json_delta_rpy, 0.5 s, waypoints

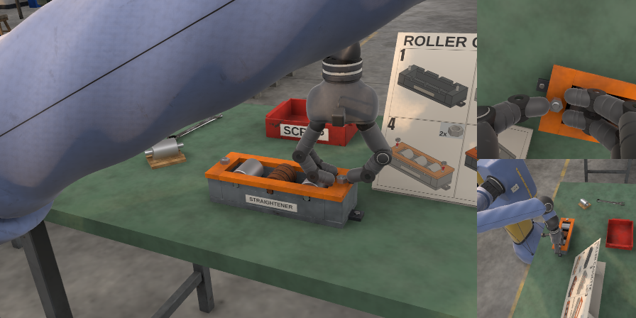R 679 -317 919, 0 0 -100, -43 90 0, 16, tips 0 -20 159, 15 19 160, -15 18 160. Base. Camera 63 -713 1306, 63 65 -42, 69 -72 -8

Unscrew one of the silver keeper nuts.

{"arm": {"position": {"x": -1.4, "y": 1.3, "z": -0.5}, "rotation": {"roll": 0.1, "pitch": 0.1, "yaw": -55.9}, "thumb": {"thumb_x": 0.0, "thumb_y": 0.6, "thumb_z": 0.0}, "index": {"index_x": 0.0, "index_y": 0.8, "index_z": 0.5}, "middle": {"middle_x": 0.0, "middle_y": 0.5, "middle_z": 0.3}}, "base": {"forward": 0.1, "left": 0.2, "turn_left": 0.0}}
